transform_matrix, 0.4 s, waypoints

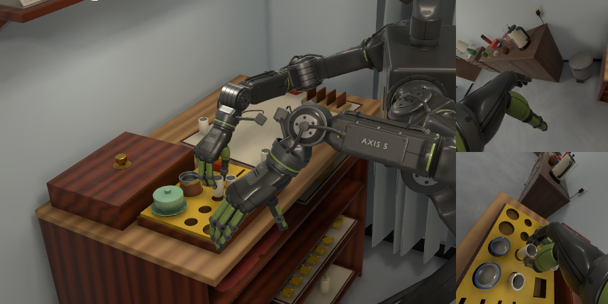R 510 6 891, 1 0 -100, 53 85 1, 25, tips 15 24 125, 24 63 125, 7 63 125, -11 43 56, -22 41 51. L 341 489 1097, 0 0 -100, -92 -38 0, 96, tips 15 12 123, 21 -106 124, 4 -106 125, -13 -107 122, -28 -104 102. Base. Camera 185 1368 1750, 18 -86 -49, -98 -18 -6
right matrix: -0.846 0.534 0.007 0.510 0.534 0.846 0.003 0.006 -0.004 0.006 -1.000 0.891; gripper: 0.025; thumb: 0.015 0.024 0.125; index: 0.024 0.063 0.125; middle: 0.007 0.063 0.125; ring: -0.011 0.043 0.056; little: -0.022 0.041 0.051
left matrix: 0.383 -0.924 0.000 0.341 -0.924 -0.383 -0.001 0.489 0.001 0.000 -1.000 1.097; gripper: 0.096; thumb: 0.015 0.012 0.123; index: 0.021 -0.106 0.124; middle: 0.004 -0.106 0.125; ring: -0.013 -0.107 0.122; little: -0.028 -0.104 0.102
base: 0.000 0.000 0.000

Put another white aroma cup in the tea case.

right matrix: -0.846 0.533 0.009 0.511 0.533 0.846 0.012 0.005 -0.001 0.015 -1.000 0.883; gripper: 0.010; thumb: 0.016 0.038 0.121; index: 0.022 0.055 0.124; middle: 0.006 0.058 0.123; little: -0.021 0.041 0.051
left matrix: 0.375 -0.927 0.000 0.341 -0.927 -0.375 0.002 0.490 -0.002 -0.001 -1.000 1.097
